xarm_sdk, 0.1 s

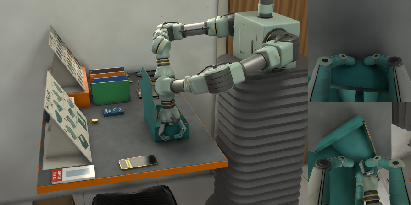R 469 -51 129, 2 37 -93, -47 82 32, 30, tips 0 -23 132, 20 11 133, -20 12 132. L 503 113 14, -7 6 -100, 88 47 -3, 25, tips 0 21 132, 18 -10 133, -18 -10 133. Base. Camera 993 1624 887, -24 -88 -40, -96 28 -3
right.set_servo_cartesian([468.8, -51.0, 128.5, 161.0, 11.4, -153.9])
right.set_gripper_position(179)
right.move_thumb(0.0, -22.9, 132.1)
right.move_index(19.9, 11.3, 132.9)
right.move_middle(-20.1, 11.5, 132.4)
left.set_servo_cartesian([503.3, 113.4, 14.4, -178.0, -4.7, 118.0])
left.set_gripper_position(151)
left.move_thumb(0.0, 20.8, 132.5)
left.move_index(18.0, -10.3, 132.9)
left.move_middle(-17.9, -10.0, 132.7)
base.move(0.0, 0.0, 0.0)

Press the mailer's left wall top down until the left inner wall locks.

right.set_servo_cartesian([468.8, -51.1, 128.4, 160.9, 11.3, -153.9])
right.set_gripper_position(181)
right.move_thumb(0.0, -22.8, 132.1)
right.move_index(19.9, 11.3, 133.0)
right.move_middle(-20.4, 12.0, 133.2)
left.set_servo_cartesian([503.4, 113.3, 14.2, -178.0, -4.7, 118.1])
left.set_gripper_position(85)
left.move_thumb(0.0, 15.8, 130.5)
left.move_index(11.0, -6.3, 128.9)
left.move_middle(-10.9, -6.0, 128.7)
base.move(0.0, 0.1, 0.0)
